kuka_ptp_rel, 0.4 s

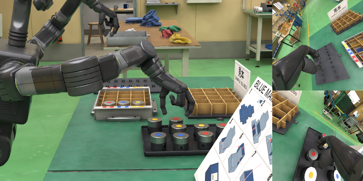R joints 121 52 -100 105 -115 82 -102, 586 -273 68, 2 -1 -100, 92 -39 3, 59, tips 15 10 124, 24 83 125, 6 84 126, -10 40 66, -21 39 59. L joints 131 69 -69 109 92 -103 39, 441 334 257, 0 0 -100, -100 1 0, 13, tips 15 -32 124, 23 -61 125, 6 -61 125, -10 -40 65, -21 -39 60. Torso joints 149. Base. Camera 233 -1532 486, 17 95 -26, 98 -18 -2

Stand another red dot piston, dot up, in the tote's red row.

R: PTP_REL {A1 -1.91, A2 0.33, A3 -0.74, A4 0.74, A5 -2.01, A6 -1.35, A7 1.42}
R: GRIP(59.0)
